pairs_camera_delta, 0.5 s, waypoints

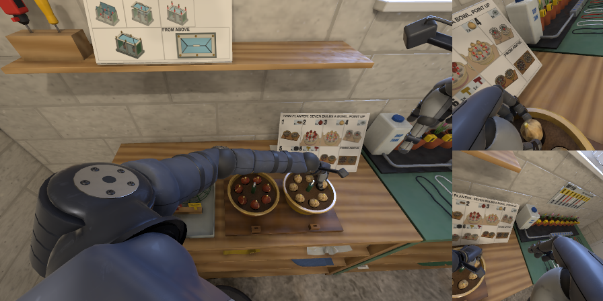R 364 -38 356, 0 68 73, 68 -54 50, 96, tips 15 -12 123, 21 106 124, 4 106 125, -13 107 122, -28 104 102. L 408 137 765, 28 79 55, -63 58 -51, 16, tips 15 -25 124, 15 -68 125, 7 -45 62, -10 -43 56, -22 -42 51. Base. Head 43 47. Camera 775, 0 -68 -74

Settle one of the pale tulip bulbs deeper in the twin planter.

R: position x=+0 y=+0 z=+0 | L: position x=-2 y=+10 z=+12 rotation rx=-2.7 ry=-1.4 rz=+1.3 grip=-15 thumb thumb_x=+1 thumb_y=-11 thumb_z=-2 index index_x=+1 index_y=+10 index_z=-2 middle middle_x=+0 middle_y=+0 middle_z=+0 ring ring_x=+0 ring_y=+1 ring_z=+0 little little_x=+0 little_y=+0 little_z=+0 | base forward=+0 left=+0 turn_left=+0.0
